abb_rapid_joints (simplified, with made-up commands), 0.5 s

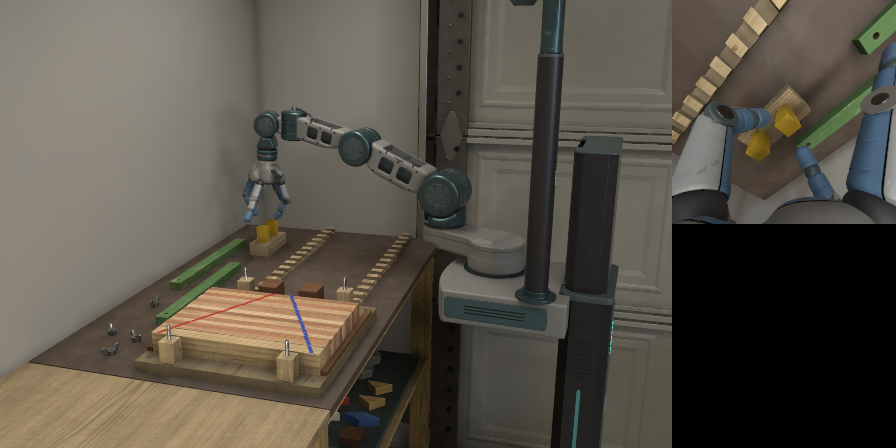R joints 25 -19 59 28 -21 89 11, 753 -93 125, 7 0 -100, 99 8 7, 50, tips 0 -35 158, 124 0 138, 0 34 158, -124 0 139. Torso joints 582. Base. Camera -253 1741 679, 38 -88 -27, -92 -39 -1
MoveAbsJ [24.6,-19.1,59.4,27.7,-21.0,88.8,11.1], v10, fine, tool0;
g_MoveTo 49.7;
Set_thumb [0.0,-34.6,157.7];
Set_index [124.3,0.0,137.9];
Set_middle [0.0,34.2,157.5];
Set_ring [-123.6,0.0,138.5];
Set_torso [582.3];
Set_base [0.0,0.0,0.0];

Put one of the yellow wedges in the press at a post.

MoveAbsJ [25.8,-20.8,64.1,21.0,-22.4,90.2,12.7], v60, fine, tool0;
g_MoveTo 41.6;
Set_thumb [0.0,-29.6,155.7];
Set_index [124.5,0.0,138.2];
Set_middle [0.0,27.1,155.5];
